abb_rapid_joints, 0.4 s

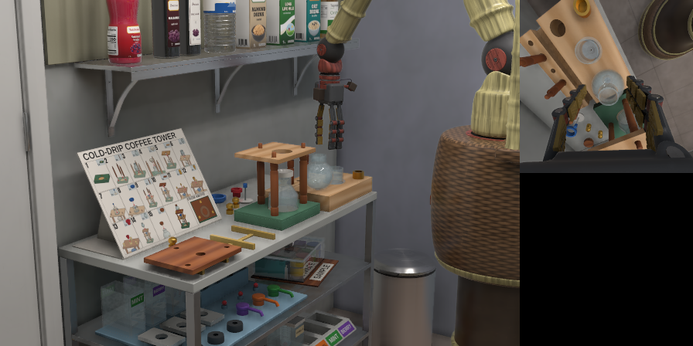R joints 19 29 22 95 3 35 -77, 582 -183 194, 1 3 -100, -82 57 1, 74. Torso joints 275. Base. Camera -282 1963 657, 44 -87 -24, -89 -45 0
MoveAbsJ [19.3,28.6,22.0,94.6,3.2,34.6,-77.5], vmax, fine, tool0;
g_MoveTo 74.3;
Set_torso [275.0];
Set_base [0.0,0.0,0.0];

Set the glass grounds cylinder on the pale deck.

MoveAbsJ [24.4,35.9,22.6,88.7,0.5,32.5,-69.4], vmax, fine, tool0;
g_MoveTo 74.1;
Set_base [-0.2,-0.2,0.0];
